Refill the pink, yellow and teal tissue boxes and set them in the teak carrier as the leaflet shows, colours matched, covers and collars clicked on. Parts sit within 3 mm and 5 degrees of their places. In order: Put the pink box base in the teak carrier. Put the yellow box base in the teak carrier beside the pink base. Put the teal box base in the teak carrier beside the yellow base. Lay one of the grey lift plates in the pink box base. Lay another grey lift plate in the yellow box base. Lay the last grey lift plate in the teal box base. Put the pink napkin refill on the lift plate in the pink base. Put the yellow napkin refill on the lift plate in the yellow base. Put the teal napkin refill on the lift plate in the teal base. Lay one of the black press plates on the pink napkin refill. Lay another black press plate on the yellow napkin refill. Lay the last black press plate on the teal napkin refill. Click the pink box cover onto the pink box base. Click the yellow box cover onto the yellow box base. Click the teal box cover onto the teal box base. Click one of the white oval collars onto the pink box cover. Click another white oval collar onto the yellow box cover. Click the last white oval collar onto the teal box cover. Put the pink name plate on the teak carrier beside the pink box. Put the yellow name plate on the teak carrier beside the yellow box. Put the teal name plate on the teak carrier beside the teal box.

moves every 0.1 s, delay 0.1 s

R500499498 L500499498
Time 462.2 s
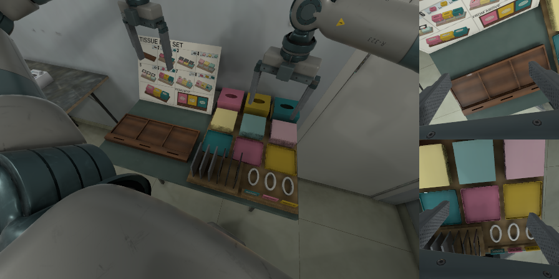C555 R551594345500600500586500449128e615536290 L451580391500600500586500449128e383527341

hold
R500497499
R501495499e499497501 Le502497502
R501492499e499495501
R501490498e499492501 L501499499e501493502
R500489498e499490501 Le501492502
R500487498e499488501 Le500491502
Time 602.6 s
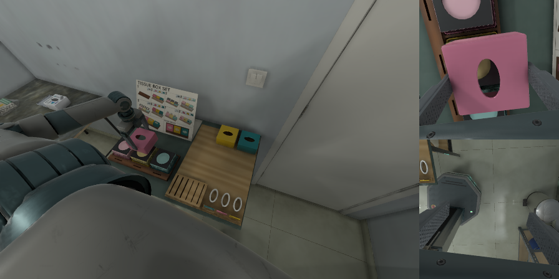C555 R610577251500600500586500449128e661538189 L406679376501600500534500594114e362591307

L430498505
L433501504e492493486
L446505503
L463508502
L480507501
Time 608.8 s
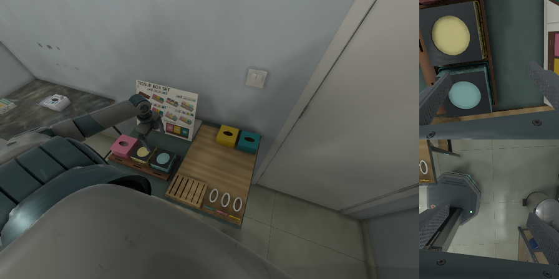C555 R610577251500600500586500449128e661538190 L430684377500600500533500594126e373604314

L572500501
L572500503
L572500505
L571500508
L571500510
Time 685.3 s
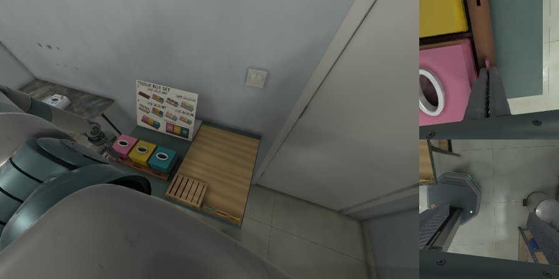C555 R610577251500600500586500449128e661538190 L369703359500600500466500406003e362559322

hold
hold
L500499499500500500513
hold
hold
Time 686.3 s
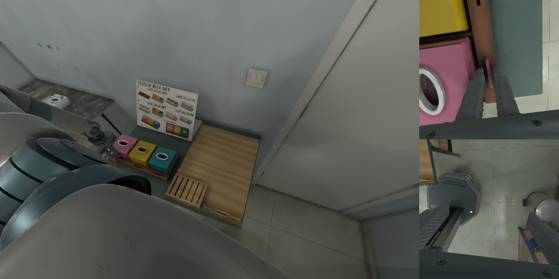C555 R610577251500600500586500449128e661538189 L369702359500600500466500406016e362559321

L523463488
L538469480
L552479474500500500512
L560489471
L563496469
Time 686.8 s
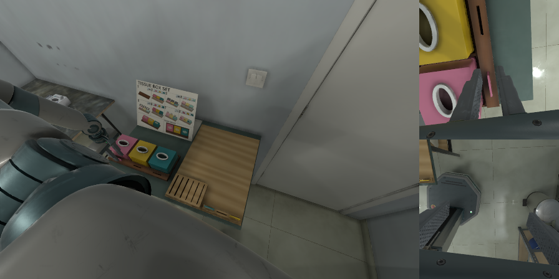C555 R610577251500600500586500449128e661538190 L381690353499600500466500406028e360548319

L564499469500500499500
L564500469
L564500469
L564500468
L564500468
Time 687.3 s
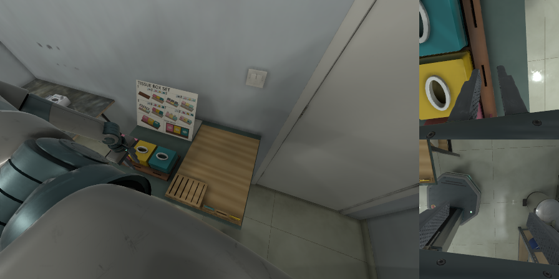C555 R610577251500600500586500449128e661538190 L404690342500600500466500406028e361553321

L564500468
L564500469e515542515
L564500468e519547516
L564500469
L563500468
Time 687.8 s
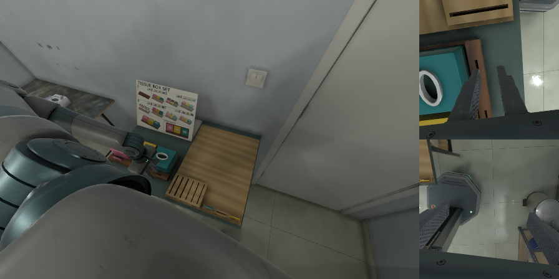C555 R610577251500600500586500449128e661538190 L433690329500600500466500406028e366568326

L563500469
L563500469
L564500469
L564500468
L563500468
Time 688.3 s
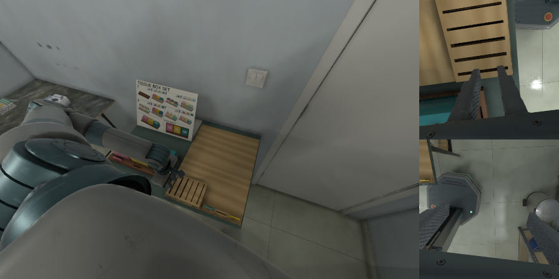C555 R610577251500600500586500449128e661538190 L459690316500600500466500406028e379591332

L563500468e562560509
L563500469
L564500469
L563500468
L563500468
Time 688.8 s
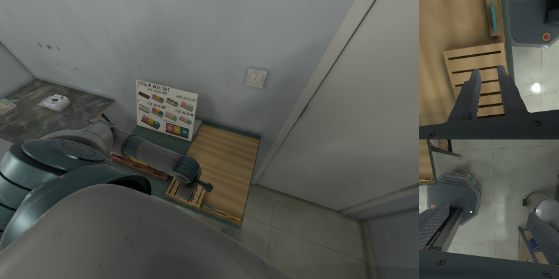C555 R610577251500600500586500449128e660538190 L482691305500600500466500406028e403616335

L563500468
L563500469
L563500469
L562501469
L561503469
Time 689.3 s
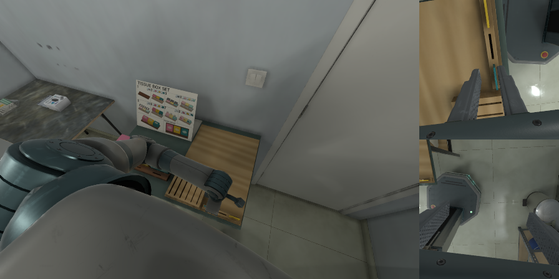C555 R610577251500600500586500449128e660538190 L510691292500600500466500406028e433634331

L554506473
L541510479
L525510487
L511507494
L503503498
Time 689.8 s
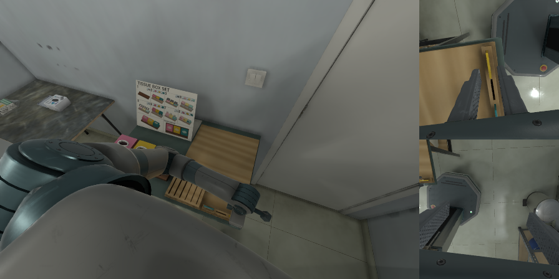C555 R610577251500600500586500449128e660538190 L528694283499600500466500406028e455642324

hold
hold
hold
hold
hold
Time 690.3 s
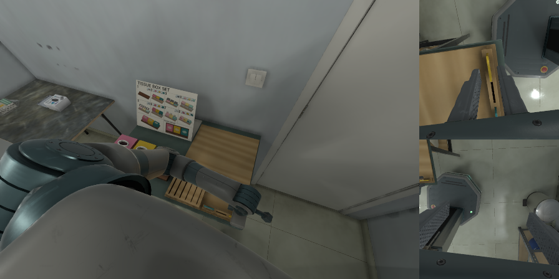C555 R610577251500600500586500449128e660538190 L529695283500600500466500406028e456642323

hold
L497500500
hold
hold
hold
L499506500
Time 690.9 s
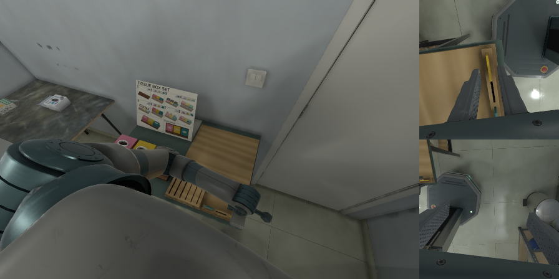C555 R610577251500600500586500449128e660538190 L529695283500600500466500406028e456642323

L499513500
L499518500
L499518499
L499515499
L499512500e499500501
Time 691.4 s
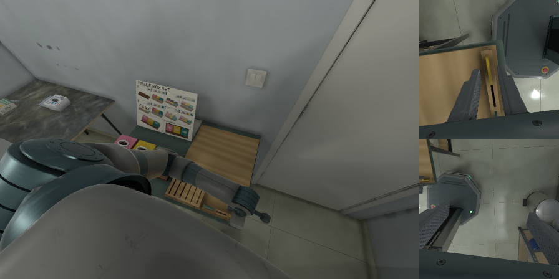C555 R610577251500600500586500449128e660538190 L529699283500600500466500406028e455643322

L499509500
L499507500
hold
hold
hold
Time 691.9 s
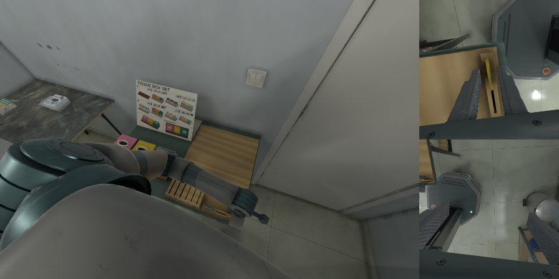C555 R610577251500600500586500449128e660538190 L529704283500600500466500406028e454643322

L498499500500500500472
hold
L499499500
hold
hold
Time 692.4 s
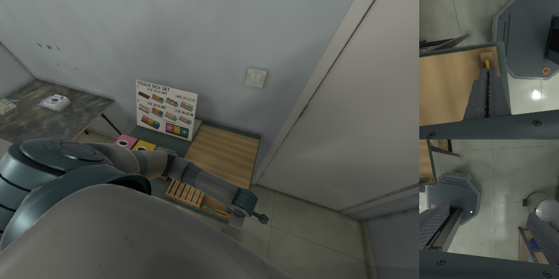C555 R610577251500600500586500449128e660538190 L529704283500600500466500406003e454643322

hold
L499490499
L497480500
L491469504
L480465509
L465469517
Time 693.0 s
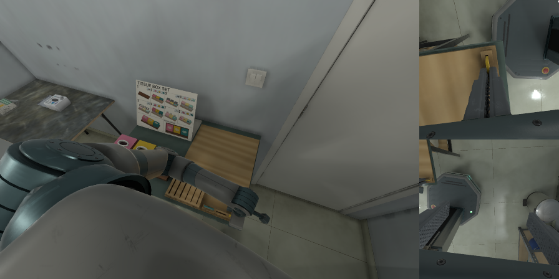C555 R610577251500600500586500449128e660538190 L529700283500600500466500406003e454642323

L451478524
L441489529
L436496531
L435499532
L435500532
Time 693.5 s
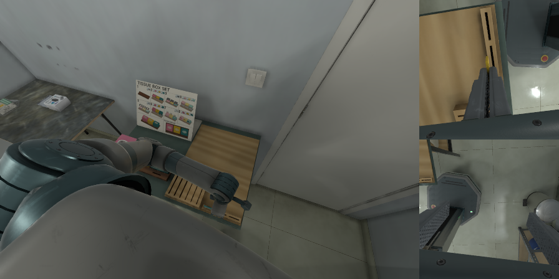C555 R610577251500600500586500449128e660538190 L510691292500600500466500406003e436635331

L435501532
L435501531
L435501531
L435501532
L435501532
